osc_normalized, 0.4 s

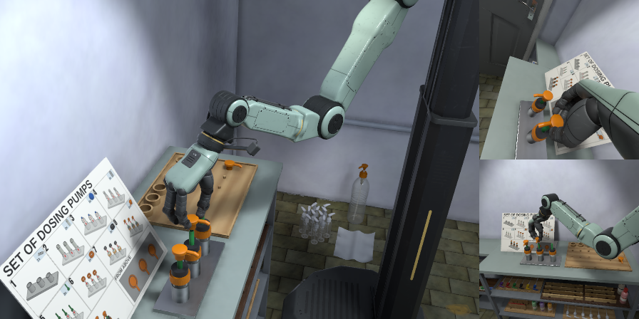R 510 537 186, 0 -1 -100, 62 78 -1, 26, tips 19 33 149, 31 77 150, 8 79 150, -14 52 68. Camera 267 1446 883, 13 -86 -50, -98 -17 4

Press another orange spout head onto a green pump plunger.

[-0.003, 0.007, -0.005, 0.000, 0.000, 0.000, 0.80, 0.000, 0.000, 0.000, 0.000, 0.000, 0.000, 0.000, 0.000, 0.000, 0.000, 0.000, 0.000]
